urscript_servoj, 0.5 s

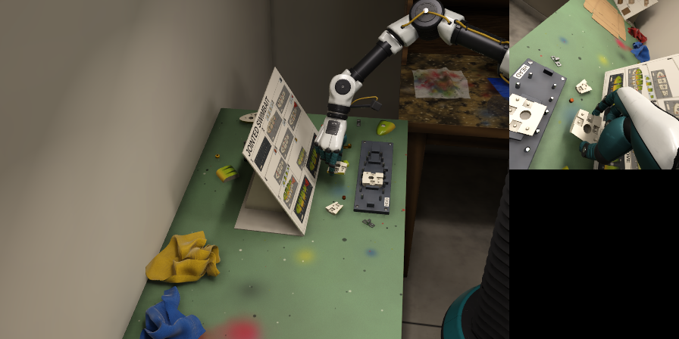R joints -33 107 82 -22 35 103, 475 -465 66, 0 0 -100, 84 55 0, 30, tips 15 16 124, 15 77 126, 7 45 63, -10 43 56, -22 42 51. Torso joints 271. Base. Camera 1415 643 1226, -40 -67 -63, -83 55 -5
servoj([-0.5689, 1.8622, 1.4271, -0.3869, 0.6068, 1.8035])
rq_move(175)
set_thumb([0.015, 0.016, 0.124])
set_index([0.015, 0.077, 0.126])
set_middle([0.007, 0.045, 0.063])
set_ring([-0.010, 0.043, 0.056])
set_little([-0.022, 0.042, 0.051])
set_torso([0.271])
set_base([0.000, 0.000, 0.0000])

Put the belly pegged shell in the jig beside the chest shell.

servoj([-0.6093, 1.9782, 1.3942, -0.3151, 0.9393, 1.4211])
rq_move(217)
set_thumb([0.015, 0.030, 0.122])
set_index([0.016, 0.063, 0.124])
set_middle([0.007, 0.045, 0.062])
set_ring([-0.010, 0.044, 0.056])
